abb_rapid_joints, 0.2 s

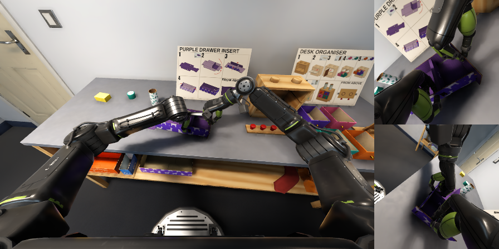R joints 63 35 -54 86 92 -77 -42, 509 -108 60, 0 3 -100, 11 99 3, 0, tips 15 34 123, 21 45 124, 4 44 122, -13 47 122, -28 49 109. L joints 66 20 -72 103 41 -90 64, 489 5 32, -8 0 -100, -98 16 8, 0, tips 17 -36 106, 20 -49 106, 7 -46 62, -10 -43 56, -22 -42 51. Torso joints 312. Base. Head 0 48. Camera 100 0 499, 67 0 -74, 0 -100 0
T_ROB_R: MoveAbsJ [62.9,35.4,-54.3,86.3,91.9,-77.4,-42.1], vmax, fine, tool0;
T_ROB_R: g_MoveTo 0.0;
T_ROB_R: Set_thumb [15.5,34.3,123.0];
T_ROB_R: Set_index [20.7,45.2,123.9];
T_ROB_R: Set_middle [3.5,44.2,122.4];
T_ROB_R: Set_ring [-12.7,47.3,121.8];
T_ROB_R: Set_little [-27.9,49.1,109.4];
T_ROB_L: MoveAbsJ [66.3,20.0,-71.7,102.9,40.5,-89.9,64.4], vmax, fine, tool0;
T_ROB_L: g_MoveTo 0.0;
T_ROB_L: Set_thumb [17.1,-36.2,106.2];
T_ROB_L: Set_index [19.7,-49.0,106.4];
T_ROB_L: Set_middle [6.5,-45.5,62.3];
T_ROB_L: Set_ring [-9.9,-42.8,55.6];
T_ROB_L: Set_little [-22.0,-42.1,50.7];
Set_torso [311.8];
Set_base [0.0,0.0,0.0];
Set_head [0.0,48.0];

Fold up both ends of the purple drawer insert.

T_ROB_R: MoveAbsJ [61.9,35.1,-54.8,86.3,91.7,-76.9,-42.7], vmax, fine, tool0;
T_ROB_R: Set_thumb [21.5,74.2,101.1];
T_ROB_R: Set_index [17.8,23.1,110.9];
T_ROB_R: Set_middle [5.2,38.0,118.6];
T_ROB_R: Set_ring [-12.7,47.8,121.1];
T_ROB_R: Set_little [-27.8,49.1,109.4];
T_ROB_L: MoveAbsJ [66.5,19.4,-71.7,102.4,40.9,-90.1,64.4], vmax, fine, tool0;
T_ROB_L: g_MoveTo 0.4;
T_ROB_L: Set_thumb [18.1,-41.7,102.8];
T_ROB_L: Set_index [20.7,-43.5,102.4];
T_ROB_L: Set_middle [6.4,-45.6,62.3];
T_ROB_L: Set_ring [-10.0,-42.5,56.1];
T_ROB_L: Set_little [-21.7,-42.2,50.9];
